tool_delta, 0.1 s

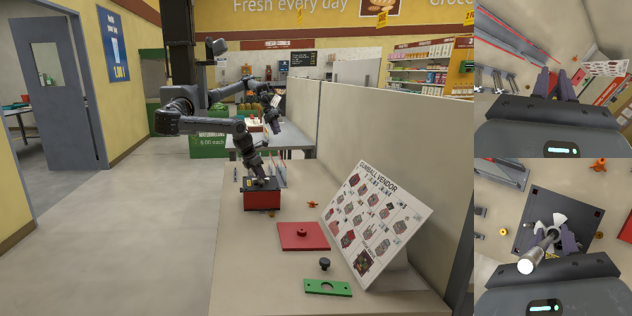R 98 483 1180, 40 89 23, 50 0 -87, 32. L 224 354 1533, 28 82 -50, 40 -57 -72, 20. Base. Camera 631, -1 32 95, 100 3 0

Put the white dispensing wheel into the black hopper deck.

R497499505500500500469 B500500500
